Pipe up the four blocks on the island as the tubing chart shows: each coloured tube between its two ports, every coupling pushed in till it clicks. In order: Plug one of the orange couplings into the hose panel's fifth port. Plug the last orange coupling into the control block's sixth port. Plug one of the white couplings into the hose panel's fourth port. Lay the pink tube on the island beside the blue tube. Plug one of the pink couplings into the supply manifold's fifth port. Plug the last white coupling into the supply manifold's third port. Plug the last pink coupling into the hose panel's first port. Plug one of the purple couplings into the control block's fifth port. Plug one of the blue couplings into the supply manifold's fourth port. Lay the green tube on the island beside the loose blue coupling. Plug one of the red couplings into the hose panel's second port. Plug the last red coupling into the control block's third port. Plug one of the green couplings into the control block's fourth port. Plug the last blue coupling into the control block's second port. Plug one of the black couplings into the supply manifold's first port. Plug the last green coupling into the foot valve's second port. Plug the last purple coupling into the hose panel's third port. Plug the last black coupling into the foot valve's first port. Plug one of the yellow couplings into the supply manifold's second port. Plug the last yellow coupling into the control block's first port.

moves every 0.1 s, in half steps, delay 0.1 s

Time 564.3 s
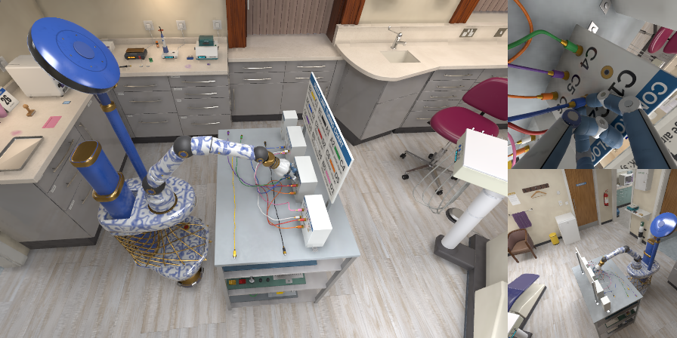C549 R553736443573568508567426507022t500528602i509494639m488486638e427682436

hold
hold
hold
hold
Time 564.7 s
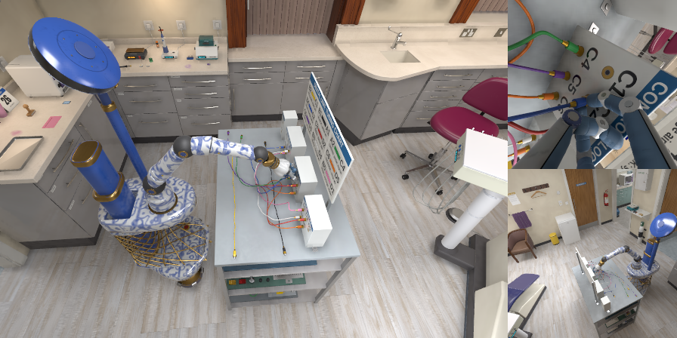C549 R552736443573568508568427507021t500528601i509495640m489487639e427681435

R517506498
R523510497499502498500
hold
Rt500500501
hold
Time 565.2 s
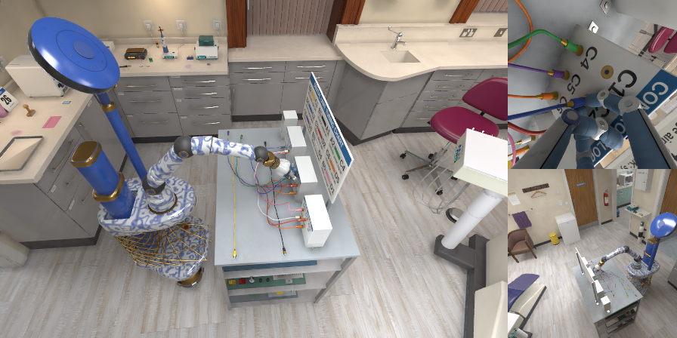C549 R553736443573568508567426507022t500528601i509493638m488487639e428682436

Rt500500499
Rt500499497
R504512498i488503496m513505495
R489512496498502501500
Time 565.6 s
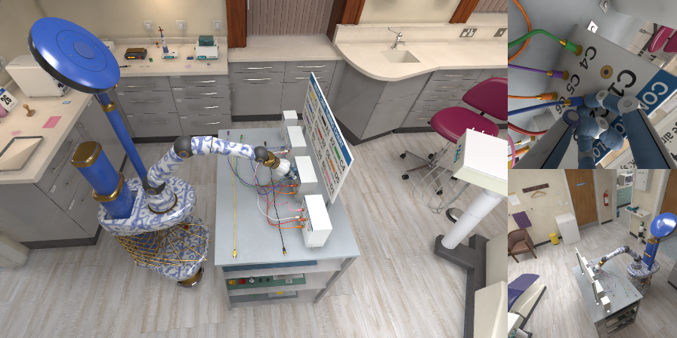C549 R553736443574567507567426507019t500528600i508492638m490490640e428682436

R477512498499502503500m513503494
R468508498500502504500i488498494m513499493
R463498494500502504500t500501501i489495492m513494491
R465484493500504504500t500501502i491499495m510499495
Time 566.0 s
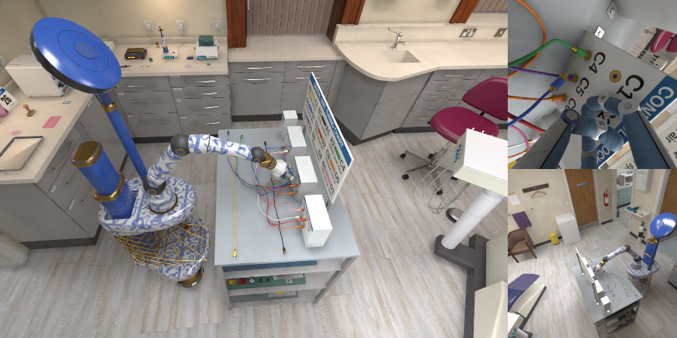C549 R548737443573568506568427506012t500527599i505496639m493495640e424679436

R472470489t500501502
R485472492499502503500
Rt500499498
hold
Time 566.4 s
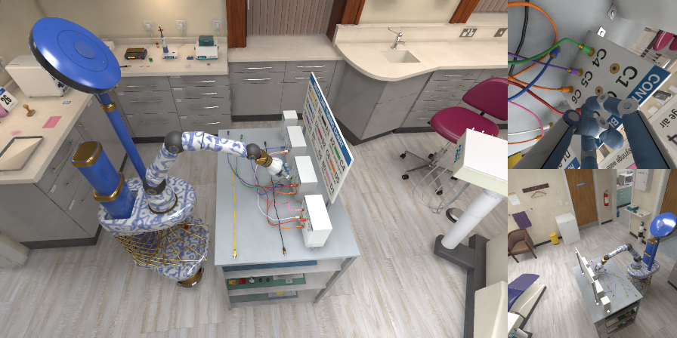C549 R543732441572570505570428505013t500528601i505496639m494495640e418675436

R500500500
R488490499
R470476499
R456466497
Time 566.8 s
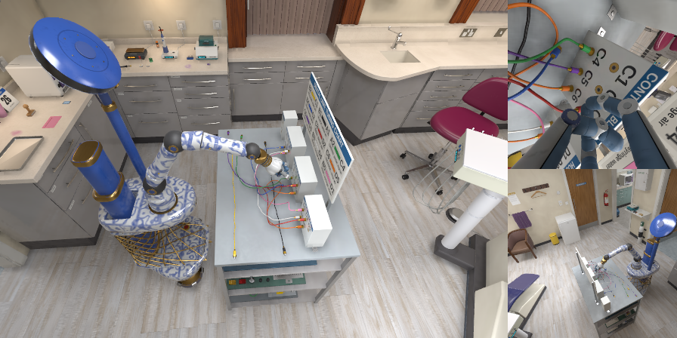C549 R541731441571570505570429505012t500527599i505496639m494495640e417675437

R454464496t500501501
R465474497t500501502
R482488500t500501502
hold
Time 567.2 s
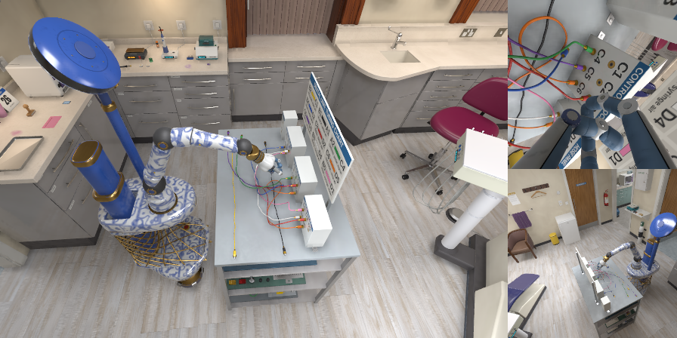C549 R533725440572570505569428505012t500528601i505496639m494495640e408670436

Rt500499498
hold
hold
hold
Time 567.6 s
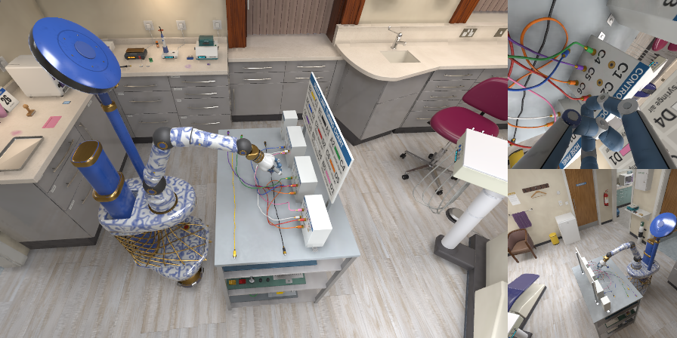C549 R533725440571570505570428505012t500527599i505496639m494495640e408670436

hold
Rt500500501
Rt500501501
Rt500501502i509512508m492513507
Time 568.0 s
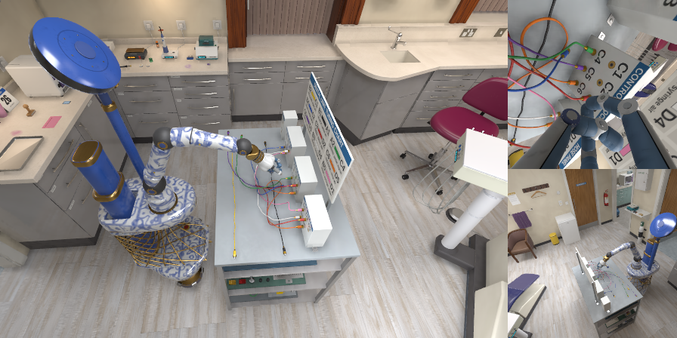C549 R533725440571570505570429505012t500527600i505496639m494495640e408670436

Rt500501502i509512507
Rt500500501i509510506m492511505
Rt500499498
Ri503502501
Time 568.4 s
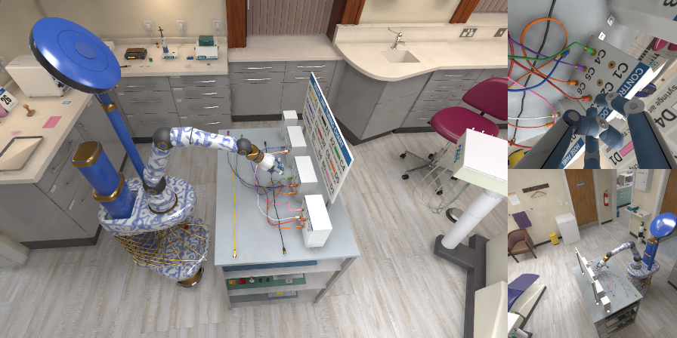C549 R533725440571570505570429505023t500528601i513507646m486507646e408670436

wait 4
Rt500501501
Rt500501502
Rt500501502
Rt500500502
R492504493
R477514480t500500501
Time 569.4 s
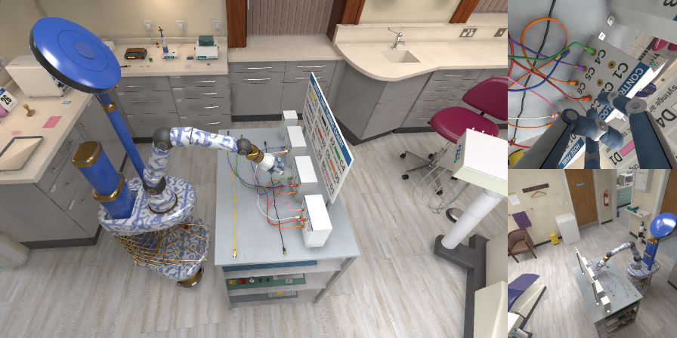C549 R533725440571570505570429505026t500528602i515508647m485508646e408670436

R461522470
R453526463
R452528461501500502500
R453530463
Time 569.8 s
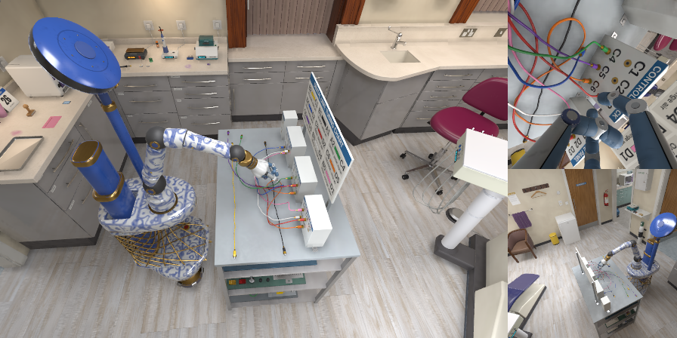C549 R525730434572570505569428505026t500528603i515508647m485508646e402668435

R454528465
R457524468499500503500
R470518475
R485510487
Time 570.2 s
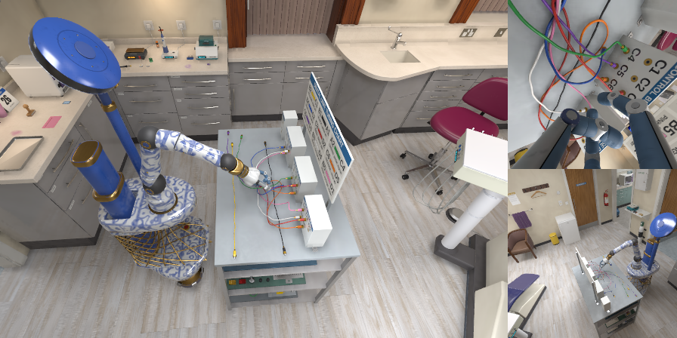C549 R515736426571570505570429505026t500528602i515508647m485508646e395666433

hold
hold
hold
R503508501500492500500
R504516500500482500500
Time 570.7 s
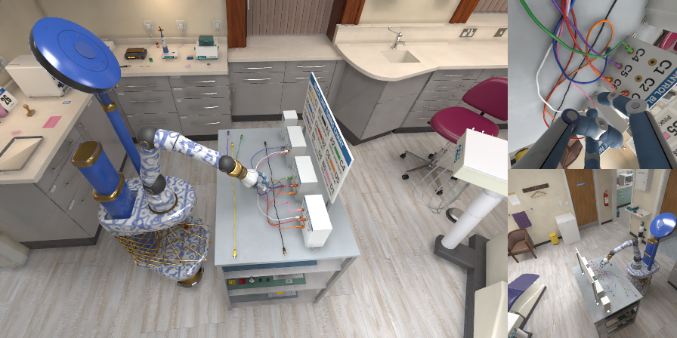C549 R514737425571571505571429505026t500528602i515508647m485508646e394666433

R506524499501474502500
R506526499500470500500
R506526499502470499500
R504524500502472499500
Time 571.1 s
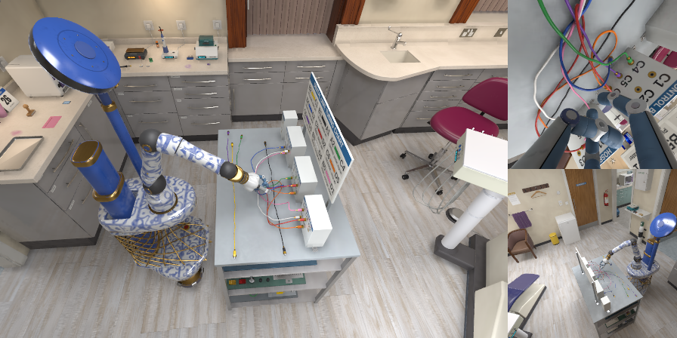C549 R515742426568571518569430519026t500528603i515508647m485508646e399668427

R504530500500482500500
R503536501
R501536502
R498532501
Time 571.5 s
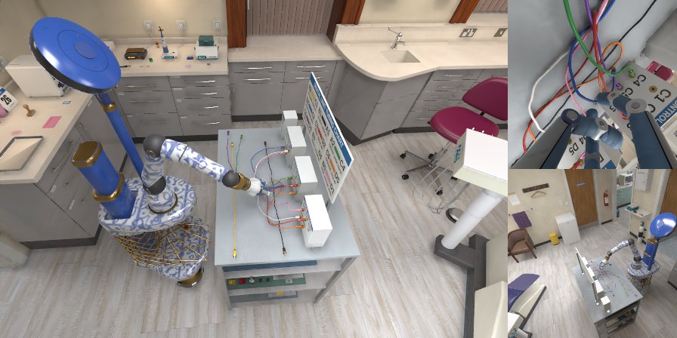C549 R516748426566571525566429526026t500528602i515508647m485508646e403669424

R499520498
hold
hold
hold
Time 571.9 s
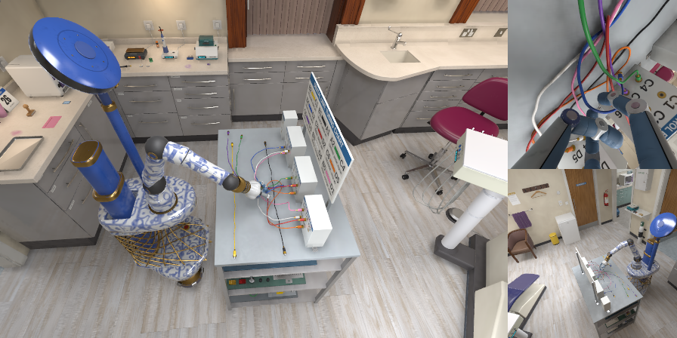C549 R516752426566571525566429525026t500528603i515508647m485508646e404670422

Ri490495499m510495499
hold
hold
hold
hold
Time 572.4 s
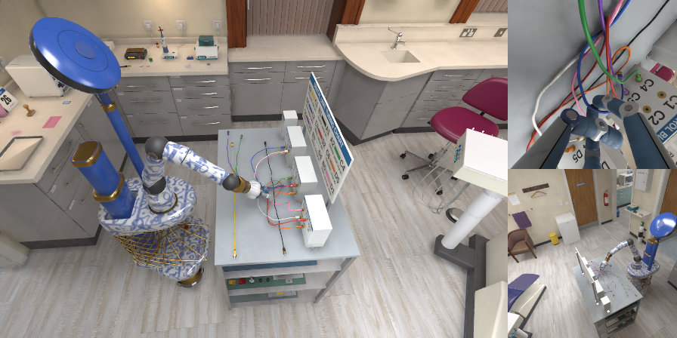C549 R516752426566571525566429525014t500528602i507504646m493504646e404670422

hold
hold
Rt500500499
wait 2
R497480499
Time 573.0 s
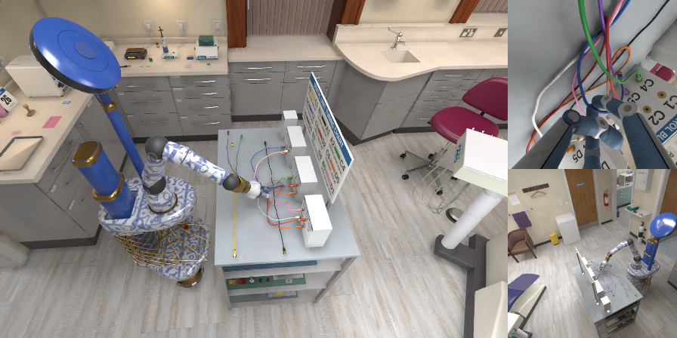C549 R516752426566571525566429525014t500528602i507504646m493504646e404670422

R496462497t500500501
R496454496500502500500
R495456494500508500500
R490458494500518500500
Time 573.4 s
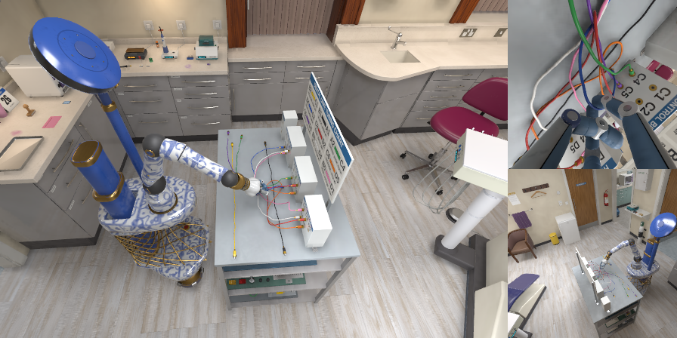C549 R515745425566571524567430525014t500528602i507504646m493504646e401669424

R488458493500528500500
R486458489500534500500t500500499
R483456484500538500500
R480458481500538500500
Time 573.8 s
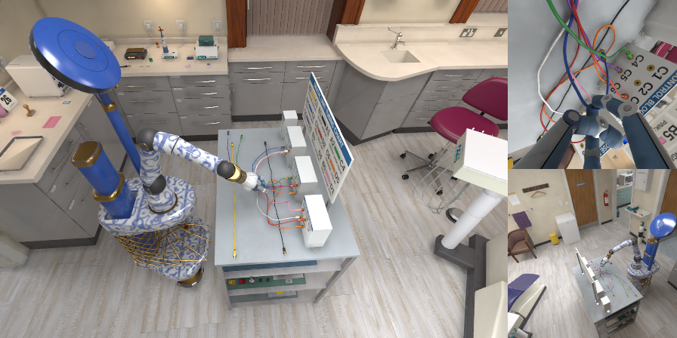C549 R513736423570571510570429510014t500528602i507504646m493504646e395666430

R480464481500536500500
R485470483500530500500
R489478487500522500500t500500501
R495488494500514500500
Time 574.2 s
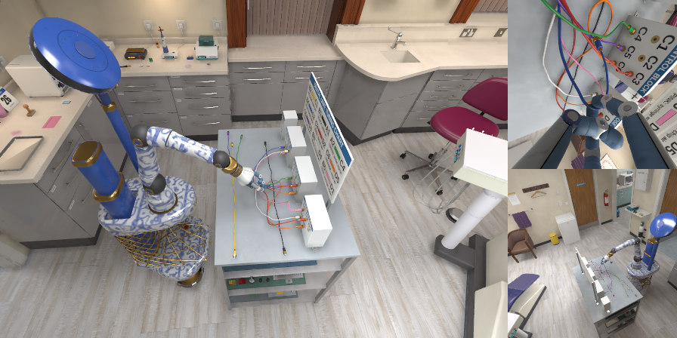C549 R509729419571571494570429493013t500528602i507504646m493504646e388664434

hold
hold
hold
Rt500500499
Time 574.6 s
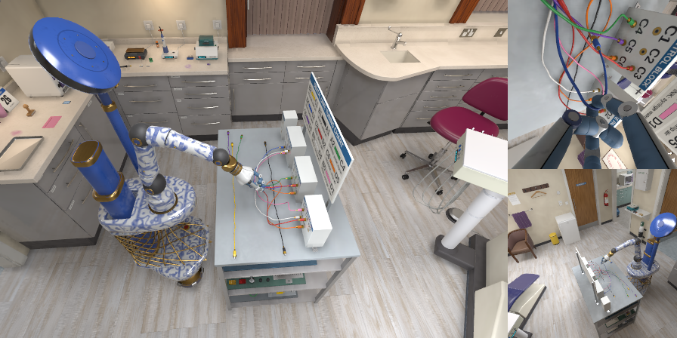C549 R509728418570571491570429490013t500528603i507504646m493504646e387664435

hold
hold
hold
R496498496500508500500
R492496493500516500500t500500501
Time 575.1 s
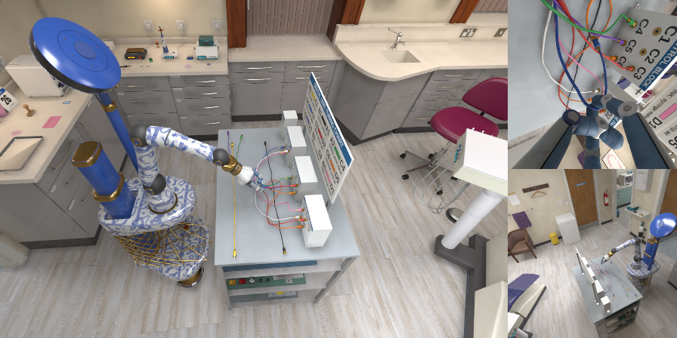C549 R509728418570571491570429490014t500528602i507504646m493504646e387664435

R488494490500524500500
R487494487500530500500
R488492484500534500500
R488492484498536501500
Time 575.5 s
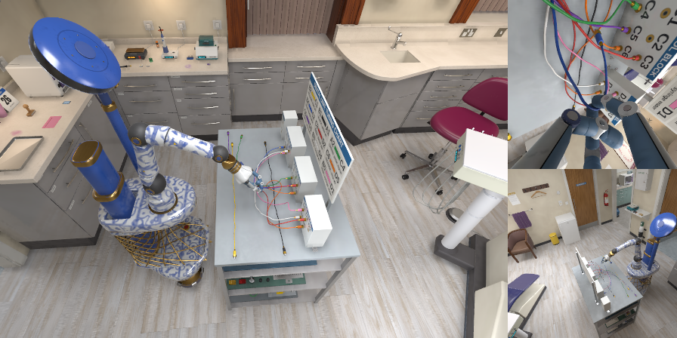C549 R506727416568571480568429479013t500528603i507504646m493504646e385664436

R486492485498536501500t500500499
R484494486500536500500
R484494486500536500500
R486496485500536500500
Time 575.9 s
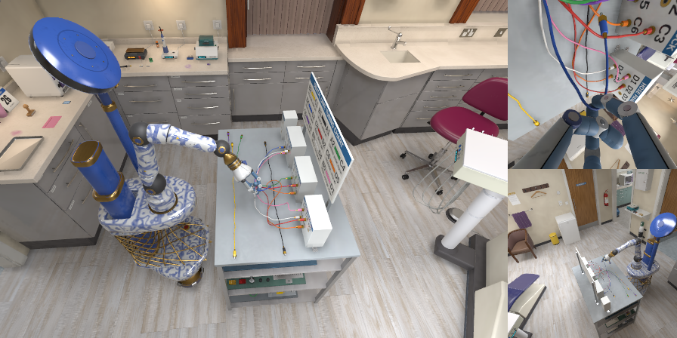C549 R503726411559571461559429461013t500528602i507503646m494504646e387664436

R484498486500538500500
R482500486500538500500t500500501
R482502486500536500500
R483502488498534501500
